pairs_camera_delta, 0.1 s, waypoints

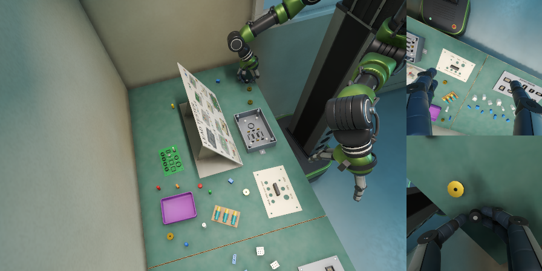R 232 -293 1222, 9 51 85, -94 -24 24, 26, tips 0 -22 145, 12 21 147, -12 21 147. L 375 115 662, 9 52 85, 56 68 -48, 126, tips 0 75 145, 12 -74 147, -12 -74 147. Base. Camera 926, -9 -52 -85

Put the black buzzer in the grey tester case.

R: position x=+0 y=+0 z=+1 rotation rx=+0.0 ry=+0.0 rz=+0.1 grip=-1 thumb thumb_x=+0 thumb_y=+0 thumb_z=+0 index index_x=+0 index_y=-1 index_z=-1 middle middle_x=+0 middle_y=-1 middle_z=-1 | L: position x=+0 y=+0 z=+1 rotation rx=-0.3 ry=-0.1 rz=+0.0
